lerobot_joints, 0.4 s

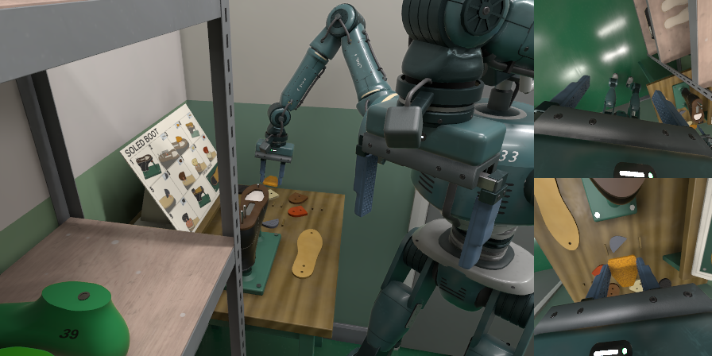R joints 20 142 -79 124 -52 27 108, 136 -552 161, 10 -5 -99, 62 -77 11, 45. L joints 138 3 -135 41 -31 105 -154, 531 115 498, 0 0 -100, 0 -100 0, 110. Torso joints 395. Base. Camera 867 277 730, -58 -68 -45, -75 66 -1
{"right_j1.pos": 20.0, "right_j2.pos": 142.3, "right_j3.pos": -79.1, "right_j4.pos": 124.4, "right_j5.pos": -51.9, "right_j6.pos": 27.0, "right_j7.pos": 107.6, "right_grip.pos": 41, "left_j1.pos": 137.6, "left_j2.pos": 2.8, "left_j3.pos": -135.1, "left_j4.pos": 40.6, "left_j5.pos": -31.4, "left_j6.pos": 105.3, "left_j7.pos": -154.1, "left_grip.pos": 100, "t1.pos": 395.1, "forward.pos": 0.0, "left.pos": 0.0, "turn_left.pos": 0.0}

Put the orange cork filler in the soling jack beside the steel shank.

{"right_j1.pos": 21.1, "right_j2.pos": 140.9, "right_j3.pos": -54.4, "right_j4.pos": 121.0, "right_j5.pos": -52.8, "right_j6.pos": 50.4, "right_j7.pos": 120.6, "right_grip.pos": 32, "left_j1.pos": 137.3, "left_j2.pos": 2.5, "left_j3.pos": -135.1, "left_j4.pos": 39.8, "left_j5.pos": -31.4, "left_j6.pos": 105.7, "left_j7.pos": -154.3, "left_grip.pos": 100, "t1.pos": 393.8, "forward.pos": 0.1, "left.pos": 0.1, "turn_left.pos": 0.0}
